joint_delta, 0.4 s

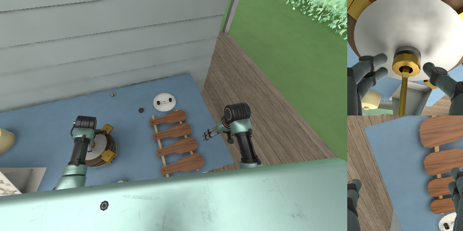R joints -9 10 119 10 -109 -85, 358 -271 246, 0 0 -100, 0 100 0, 126, tips 0 -75 146, 12 74 147, -12 74 147. L joints 1 17 88 -7 -91 13, 418 440 170, -2 41 -91, -97 -21 -7, 52, tips 0 35 145, 12 -34 146, -12 -34 147. Torso joints 932. Base. Camera 119 -7 917, 50 -5 -87, -10 -99 0

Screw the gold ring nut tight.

R499501501501500501500 L652515299585374927500t500500500i500500500m500501500 B500500500
